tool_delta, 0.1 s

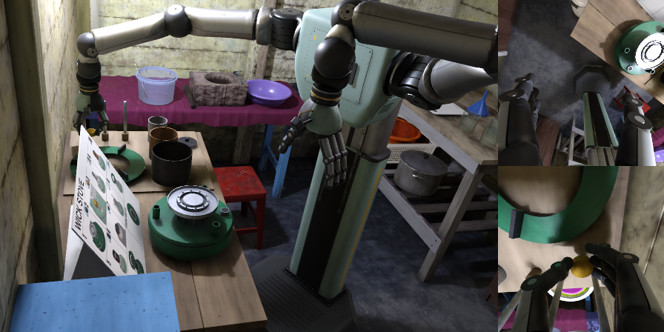R -438 772 1372, 0 100 0, -96 0 -26, 24, tips 0 -21 144, 23 14 145, 0 21 147, -23 22 147. L 199 477 830, 0 100 0, -70 0 72, 126, tips 0 76 145, 23 -74 147, 0 -74 147, -23 -74 147. Base. Camera 846, 7 52 85, 99 -14 0

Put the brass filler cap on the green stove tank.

R500501479500500500485t500510497i500500500m500492498r500492498 L500500480 B500500500
